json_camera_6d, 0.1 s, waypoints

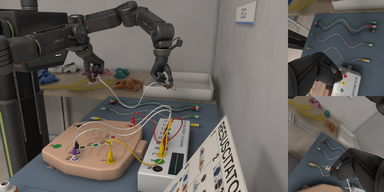R -205 -69 959, -1 96 27, 50 -23 84, 2, tips 14 28 105, 13 49 106, 6 38 56, -8 35 49, -18 34 45. L 96 -42 930, 41 89 -17, 55 -40 -73, 3, tips 14 -28 104, 13 -49 105, 6 -37 56, -8 -35 49, -18 -34 45. Base. Camera 431, 0 -95 -30
{"right": {"position": [-0.205, -0.069, 0.959], "rotation": [-0.869, -0.139, 0.476, 0.495, -0.231, 0.837], "gripper": 0.002, "thumb": [0.014, 0.028, 0.105], "index": [0.013, 0.049, 0.106], "middle": [0.006, 0.038, 0.056], "ring": [-0.008, 0.035, 0.049], "little": [-0.018, 0.034, 0.045]}, "left": {"position": [0.096, -0.042, 0.930], "rotation": [0.724, -0.207, 0.658, 0.554, -0.395, -0.733], "gripper": 0.003, "thumb": [0.014, -0.028, 0.104], "index": [0.013, -0.049, 0.105], "middle": [0.006, -0.037, 0.056], "ring": [-0.008, -0.035, 0.049], "little": [-0.018, -0.034, 0.045]}, "base": [0.000, 0.000, 0.000]}

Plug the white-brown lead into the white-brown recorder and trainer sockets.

{"right": {"position": [-0.201, -0.070, 0.961], "rotation": [-0.869, -0.149, 0.471, 0.494, -0.228, 0.839], "gripper": 0.000, "thumb": [0.015, 0.035, 0.103], "index": [0.014, 0.042, 0.104], "middle": [0.006, 0.038, 0.055], "ring": [-0.009, 0.035, 0.049], "little": [-0.017, 0.034, 0.045]}, "left": {"position": [0.100, -0.039, 0.932], "rotation": [0.728, -0.210, 0.652, 0.547, -0.395, -0.738], "gripper": 0.000, "thumb": [0.015, -0.033, 0.103], "index": [0.014, -0.043, 0.104], "middle": [0.006, -0.037, 0.055], "ring": [-0.009, -0.035, 0.049], "little": [-0.018, -0.034, 0.044]}, "base": [-0.001, 0.000, -0.004]}
